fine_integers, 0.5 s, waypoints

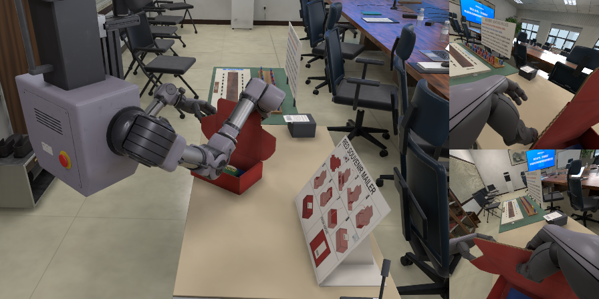R 657 -18 1018, -22 68 -70, 97 20 -12, 0, tips 16 38 124, 21 50 125, 5 50 124, -11 49 123, -28 49 109. L 668 161 944, 6 -76 -64, -100 -8 0, 58, tips 15 -11 125, 24 -84 125, 5 -84 125, -14 -84 122, -36 -85 109. Base. Camera -505 -918 1664, 67 57 -47, 65 -76 1
65719,-1847,101834,-15653,-18310,-5240,0,1611,3754,12401,2064,4985,12518,500,5012,12407,-1095,4942,12256,-2843,4877,10886,66753,16123,94438,17815,-16457,8301,5764,1523,-1135,12462,2386,-8394,12528,500,-8403,12548,-1412,-8430,12196,-3599,-8480,10935,0,0,0

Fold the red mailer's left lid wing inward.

65490,-1813,101317,-15678,-18199,-5237,0,2101,7568,10232,1871,2774,11365,500,4145,11924,-1097,4358,11894,-2844,4684,10794,63452,12427,94319,17756,-16454,8270,6098,1492,-810,12457,2402,-8410,12529,500,-8405,12549,-1431,-8446,12198,-3590,-8423,10937,6,-4,-1
